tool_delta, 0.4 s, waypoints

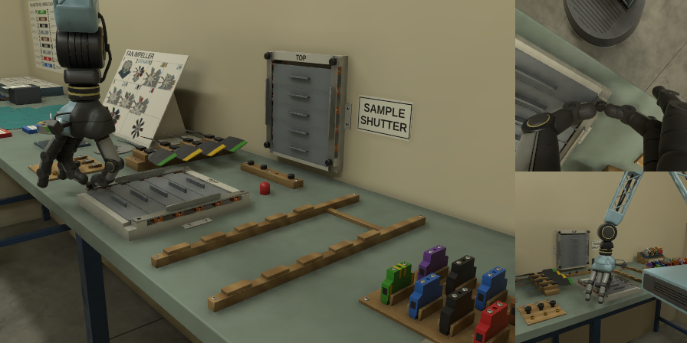R -352 331 1019, -5 100 2, -93 -5 37, 12, tips 0 -19 158, 30 95 175, 0 15 161, -30 96 175. Camera 1225, 0 29 96, 100 0 0

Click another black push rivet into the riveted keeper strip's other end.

R500500490500500500514t500493500i500525485m500508499r500525484
